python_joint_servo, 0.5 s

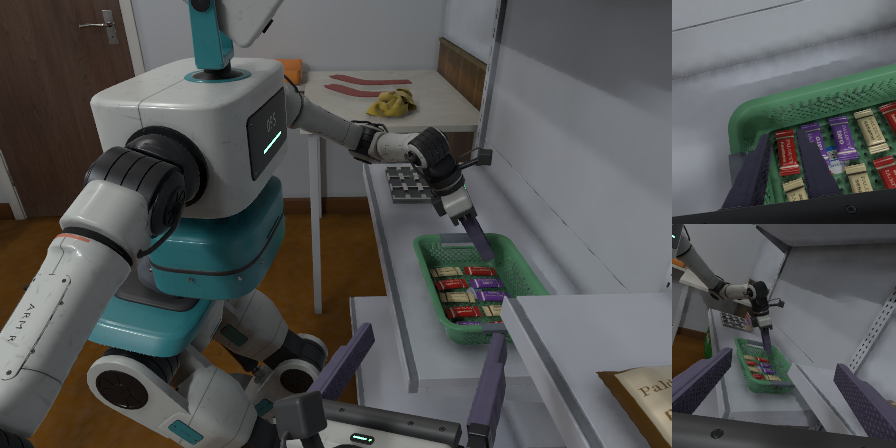R joints -18 65 28 94 -29 81 -96, 399 -338 250, 30 95 -7, 92 -27 27, 128. L joints 53 32 -58 112 -147 97 64, 542 152 66, 53 5 -85, 9 -100 0, 32. Torso joints 206. Base. Camera 364 -694 589, -14 86 -50, 99 16 -1
right.servo_j([-0.310, 1.133, 0.487, 1.646, -0.507, 1.410, -1.667])
right.gripper.move(0.128)
left.servo_j([0.922, 0.566, -1.008, 1.951, -2.559, 1.689, 1.117])
left.gripper.move(0.032)
torso.move(0.206)
base.move(0.000, 0.000, 0.000)

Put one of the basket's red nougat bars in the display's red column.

left.servo_j([0.874, 0.573, -1.036, 1.929, -2.606, 1.626, 1.123])
